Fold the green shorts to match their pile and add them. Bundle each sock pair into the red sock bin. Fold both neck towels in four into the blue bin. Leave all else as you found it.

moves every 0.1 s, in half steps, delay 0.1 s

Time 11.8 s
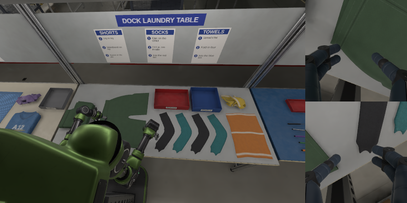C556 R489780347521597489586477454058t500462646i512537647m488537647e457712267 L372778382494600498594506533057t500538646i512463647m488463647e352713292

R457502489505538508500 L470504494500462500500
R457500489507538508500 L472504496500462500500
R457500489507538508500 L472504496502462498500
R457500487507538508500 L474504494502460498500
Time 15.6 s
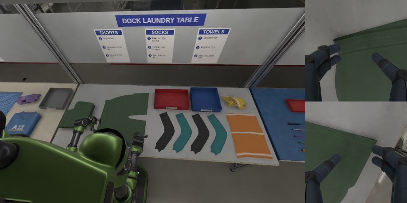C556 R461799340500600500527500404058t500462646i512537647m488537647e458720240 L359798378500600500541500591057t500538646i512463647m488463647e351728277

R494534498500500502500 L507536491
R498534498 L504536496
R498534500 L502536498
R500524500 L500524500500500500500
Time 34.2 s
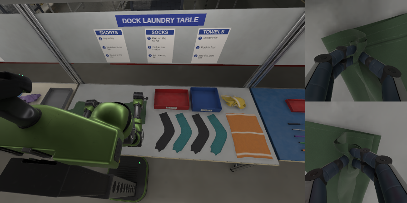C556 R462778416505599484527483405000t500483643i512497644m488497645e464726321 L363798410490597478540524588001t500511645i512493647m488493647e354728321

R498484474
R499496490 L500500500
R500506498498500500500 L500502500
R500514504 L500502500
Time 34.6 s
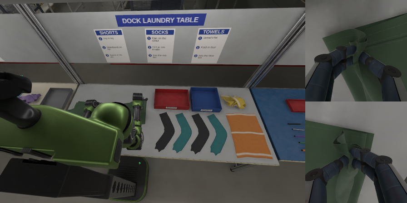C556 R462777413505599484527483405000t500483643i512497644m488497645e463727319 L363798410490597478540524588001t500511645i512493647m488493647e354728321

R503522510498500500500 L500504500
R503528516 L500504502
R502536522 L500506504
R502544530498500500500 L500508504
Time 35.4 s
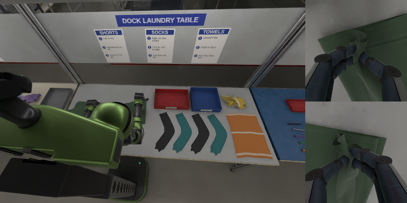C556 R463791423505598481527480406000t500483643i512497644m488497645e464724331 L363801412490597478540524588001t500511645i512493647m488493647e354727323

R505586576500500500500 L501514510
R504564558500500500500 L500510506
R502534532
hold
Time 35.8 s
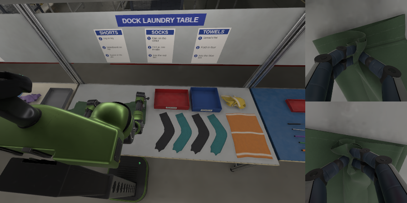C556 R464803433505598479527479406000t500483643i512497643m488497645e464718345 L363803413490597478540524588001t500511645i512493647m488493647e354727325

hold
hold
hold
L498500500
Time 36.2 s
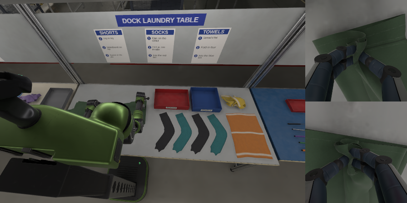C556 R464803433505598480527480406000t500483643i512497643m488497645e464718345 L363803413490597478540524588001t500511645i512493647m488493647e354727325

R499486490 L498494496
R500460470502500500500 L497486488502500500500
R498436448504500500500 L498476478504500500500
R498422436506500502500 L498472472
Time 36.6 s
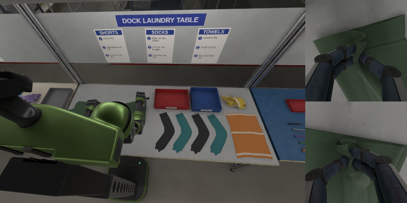C556 R464799430505598481527480406000t500483643i512497643m488497645e464721339 L363802412490597479540523589001t500511645i512493647m488493647e354727323

R497418432 L498470470506498498500
R497420432504500502500 L498470470
R497422434504500502500 L498472470506498498500
R496424436504500502500 L498472468504500498500
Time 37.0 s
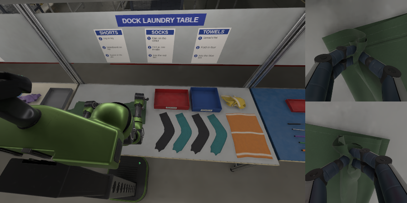C556 R463786419505599485527484405000t500483643i512497643m488497645e464726325 L363797407492598482540520590001t500511645i512493647m488493647e354728316

R496426436504500502500 L498472468506500498500
R497426434504500502500 L498472466506500498500
R497424434504500502500 L499470464508500497500
R497420434506500502500 L499470462508500497500
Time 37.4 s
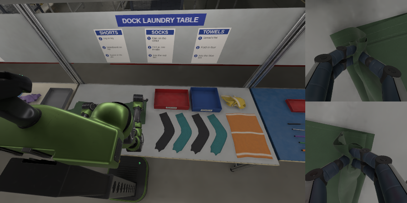C556 R462774409504599488527487405000t500483643i512497643m488497645e464728313 L362793403493599485540516590001t500511645i512493647m488493647e353728309

R498422436506500502500 L499470460508500497500
R498426436506500502500 L497470460508500495500
R498436436504500502500 L497474460508500495500
R498450436504500502500 L497478460508500497500
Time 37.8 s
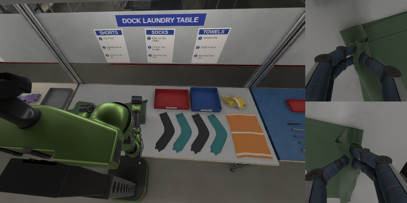C556 R462763400503600491527491404000t500483643i512497643m488497645e463728306 L362788397495599489540512591001t500511645i512493647m488493647e353728302

R498466436504500502500 L497484460506500498500
R498482436506500502500 L497486460506500498500
R498492436506500502500 L497490462506500498500
R498496436506500502500 L497494462506500498500
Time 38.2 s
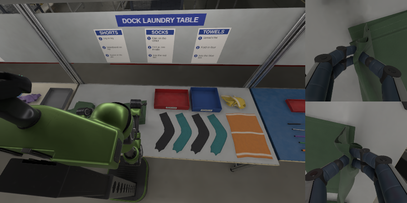C556 R461758389502600495527495404000t500483643i512497643m488497645e463727293 L362786390497600493540508591001t500511645i512493647m488493647e352726292

R496498448 L498496468
R498498466
hold
hold
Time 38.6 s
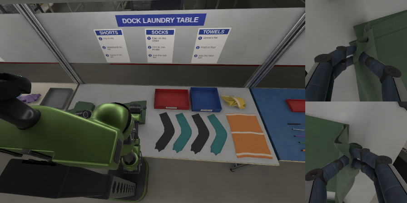C556 R461757382501600497527496404000t500483643i512497643m488497645e463726285 L362785386497600495541506591001t500511645i512493647m488493647e352725287

hold
hold
hold
hold
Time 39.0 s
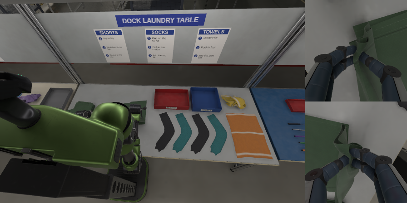C556 R461757383501600496527496404000t500483643i512497643m488497645e463726285 L362785387497600495541506591001t500511645i512493647m488493647e352725287

L502500498
hold
hold
hold
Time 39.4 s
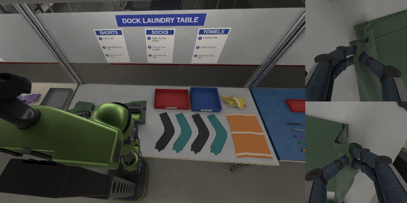C556 R461757382501600496527496404000t500483643i512497643m488497645e463726285 L362785387497600495541506591001t500511645i512493647m488493647e352725287

hold
hold
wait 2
R499506486 L498502496
R500516474 L498506496
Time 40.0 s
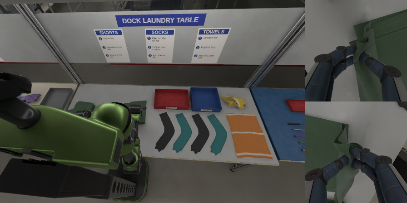C556 R461757382501600496527496404000t500483643i512497643m488497645e463726285 L362785387497600495541506591001t500511645i512493647m488493647e352725287

R500524470498502500500 L498510494
R500530474 L498512496498500500500
R499538486 L500512498
R500546494498500500500 L500512502
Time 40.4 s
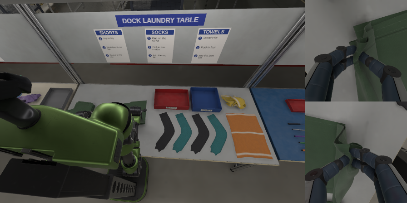C556 R461761378501600496527495404000t500483643i512497643m488497645e463725280 L361787386497600494541506591001t500511645i512493647m488493647e352725287

R500550504 L500514506498500500500
R501552510496500498500 L501514508498500502500
R501548518 L501514512496500502500
R500544528496500498500 L501512516
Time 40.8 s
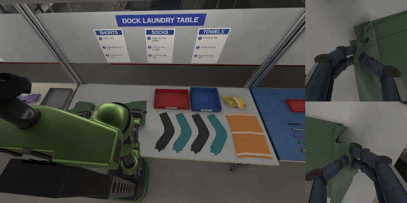C556 R461770379502600494527494404000t500483643i512497643m488497645e463725281 L362789387497600493541508591001t500511645i512493647m488493647e352725290

R501538540 L502514522496500502500
R502536552496500498500 L502512528496500502500
R502534562 L502512532496500502500
R503532568496500498500 L502512534496500500500
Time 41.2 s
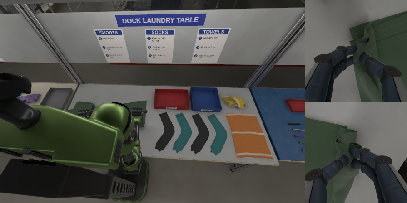C556 R461776386502600491527491404000t500483643i512497643m488497645e463727289 L362792391495599491540510591001t500511645i512493647m488493647e352727295

R503532570 L502512534496500500500
R503530568496500498500 L502512534496500502500
R502532562 L502512530496500502500
R504530558496500498500 L502510528496500502500
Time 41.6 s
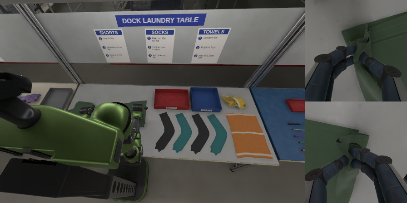C556 R462782397503599489527488404000t500483643i512497643m488497645e463728302 L362794397495599488540513591001t500511645i512493647m488493647e353728302

R504532554 L502510526
R504530554496500498500 L502510526496500502500
R502530552 L502512526
R502530552496500498500 L502512526496500502500
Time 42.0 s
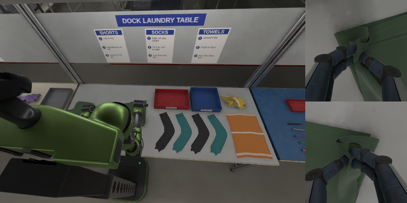C556 R462787405504599486527486405000t500483643i512497643m488497645e463728310 L363796401494599486540515590001t500511645i512493647m488493647e353728307

R502530552 L500512526496500502500
R504530552 L500512524
R503530550498500500500 L500512524496500502500
R503528548498500498500 L502512524
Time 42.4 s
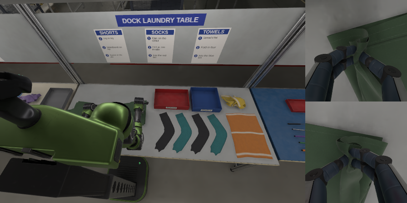C556 R463793415504599484527483405000t500483643i512497643m488497645e464726322 L363798406492598484540518590001t500511645i512493647m488493647e353728314

R503528548498500498500 L502512524496500502500
R503528550498500498500 L502512522496500500500
R501528550498500500500 L500512524496500502500
R501526548498500500500 L500512522496500502500
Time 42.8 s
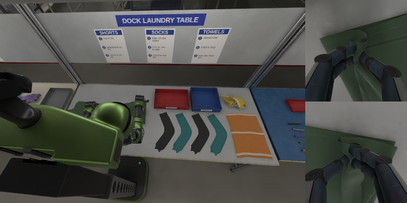C556 R463798423505598482526481405000t500483643i512497643m488497645e464723333 L363801410492598481540521589001t500511645i512493647m488493647e354728320

R503526548498500500500 L500512522496500502500
R503524544 L501512520
R502516532 L501508516498500500500
R501508516
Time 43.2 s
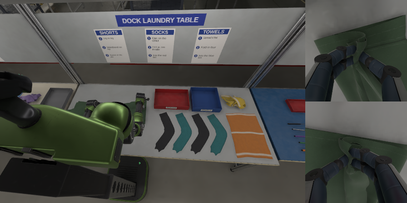C556 R464802431505598480526480406000t500483643i512497643m488497645e464719343 L363803413490597479540523589001t500511645i512492647m488493647e354727325

hold
hold
hold
R500498506 L500498502
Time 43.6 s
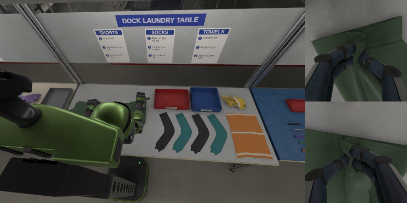C556 R464803433505598481526480406000t500483643i512497643m488497645e464719344 L363803414491597479540523589001t500511645i512492647m488493647e354727326

R501496512 L500496506
R501494520 L501496510
R503494520 L501494510
R504494522502500498500 L499494510498500502500
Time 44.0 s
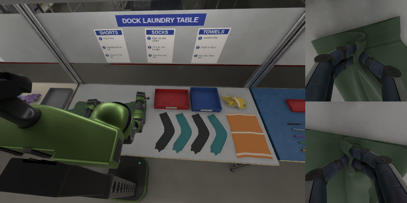C556 R464803435505598481526480406000t500483643i512497643m488497645e464717347 L363803415491597479540523589001t500511645i512492647m488493647e355727327

R503494518 L499494508
R501492520 L499494508
R501494518502498500500 L501494508
R501496514
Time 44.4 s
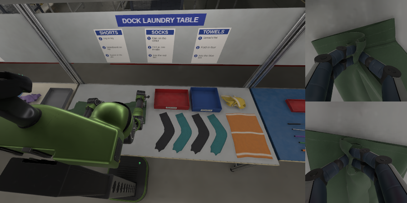C556 R464802438506598481526480406000t500483643i512497643m488497645e464716350 L363802417490597478539524589001t500511645i512492647m488493647e355726329

hold
hold
hold
hold
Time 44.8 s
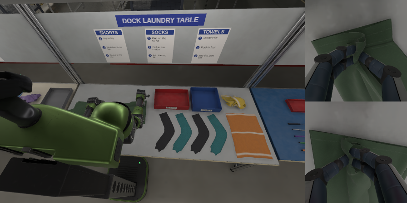C556 R464802440506598482527481406000t500483643i512497643m488497645e464715352 L363802418490597478539525589001t500511645i512492647m488493647e355726330

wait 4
Rt500518492i500488493 Lt500475486i500520490m500520490
Rt500509496i500500498m500498497 Lt500486492i500509494m500509494
Rt500492501i500520503m500519502 Lt500509499i500487499m500487499
Rt500480503i500535504m500533503 Lt500525500i500476500m500473500
Rt500476504i500531503m500538502 Lt500529501i500475501m500474501
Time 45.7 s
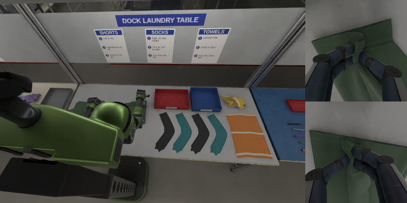C556 R464802440506598482527481406008t500481643i512506645m488506645e464715352 L363802418490597478539525589009t500514644i512487646m488488645e355726330

Rt500485502i500524501m500526501 Li500479501m500479501
Rm500513499 Lt500508500i500489500m500490500
Lt500501500i500495500
Rm500501500
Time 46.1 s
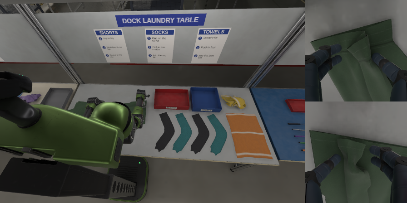C556 R464802440506598482527481406057t500462646i512535647m488537647e464715352 L363802418490597478539525589058t500539645i512463647m488464647e355726330

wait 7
R500494498 L500496500
R502480504504502502500 L500480504504500498500
R503464508508502503500 L499462510506500496500
R503452510512502503500 L499448514510502495500
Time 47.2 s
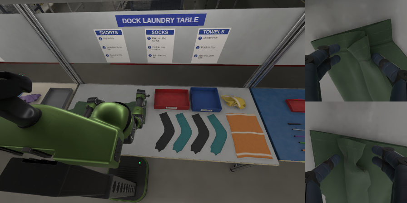C556 R464800441505598483527482405058t500462646i512536647m488537647e465716350 L363800419490597479540524589058t500539645i512463647m488463647e355726329

R503446508514500503500 L499442514512502495500
R502444502514500503500 L501442510514500495500
R502444500512500505500 L500444506516500493500
R500444494512500505500 L500446504516500493500
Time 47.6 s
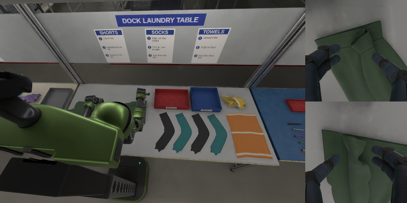C556 R465793442504599489527489404058t500462646i512536647m488537647e465718346 L363793421493598484541518590058t500539645i512463647m488463647e354727328

R499444490512500503500 L498446502518500493500
R499444484512500503500 L498446502519500491500
R499448482512500503500 L500450498519500491500
R499462486 L500464498516500493500
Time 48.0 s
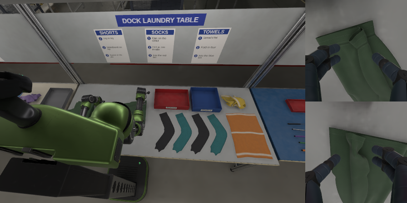C556 R465783441501600497527497404058t500462646i512536647m488537647e465722338 L363783422498600495541505591058t500539645i512463647m488463647e354728321

R499478490
hold
hold
hold
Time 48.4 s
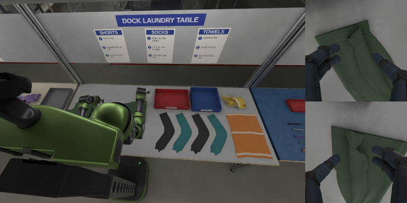C556 R465780440500600500527500404058t500462646i512536647m488537647e465722336 L363780422500600500541500591058t500539645i512463647m488463647e354728319

hold
R493494492502484500500t500492500i500509500m500508500 L506492494500512500500t500508500i500492500m500491500
R489488485502468498500t500484500i500517500m500516500 L511488489500524500500t500517500i500483500m500483500
R485484481502454498500t500477500i500524500m500523500 L515484487500534500500t500524500i500476500m500476500
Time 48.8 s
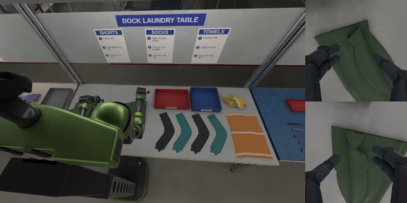C556 R464779439500600500531500405066t500458646i512541647m488541647e465722336 L364779422500600500544500590067t500543645i512459647m488459647e354728319

R483482479500450498500t500474499i500526499m500526499 L517482485500538500500t500524500i500478500m500478500
R483482479502448498500t500479499i500522499m500522499 L517482485500538500500t500520500i500483500m500483500
R483482479502448498500 L517482485500538500500i500488500m500489500
R483482479502448498500t500494500 L517482485500538500500t500506500i500492499m500492499
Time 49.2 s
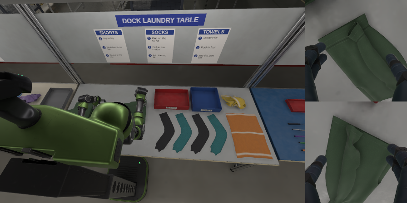C556 R461777436502600501556500417125t500429645i512571647m488571647e465723334 L366777420500600500561500579122t500571646i512432647m488432647e353728319

R481482479502448498500 L517482485500540500500
R481482479502448500500 L517482487500540500500t500501500
R483482479502448500500 L517482487500538498500
R483482479502448500500 L517482487500538498500i500499500m500499500
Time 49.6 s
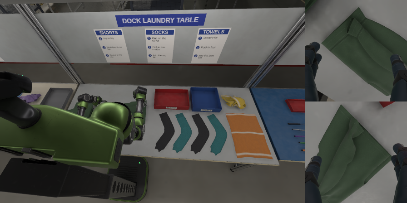C556 R458774433502600503577500437126t500425645i512574647m488574646e465723334 L369774418500600500577500563126t500575646i512427647m488427647e354728320

R483482479502450498500 L517482485498538500500
R483482479502450498500 L517482485498538500500
R483482479500450500500 L517482485498538500500
R483482479500448500500 L517482485500538500500
